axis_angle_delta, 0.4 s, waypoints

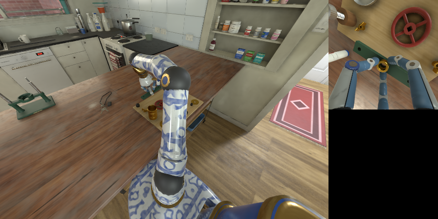R 507 -311 81, 1 -32 -95, 0 95 -32, 27, tips 0 -19 145, 19 9 145, -21 12 146. Base. Head -46 46. Camera -4 93 555, 48 -50 -72, -72 -69 0

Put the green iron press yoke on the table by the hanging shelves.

position: 0.1 0.3 0.9; rotation: -0.03 0.17 0.99 0.3; gripper: 1.2; thumb: 0.0 2.2 -1.2; index: -2.9 -1.4 -1.9; middle: 3.2 -1.8 -2.1
base: 0.0 0.0 0.0
head: 0.2 0.0
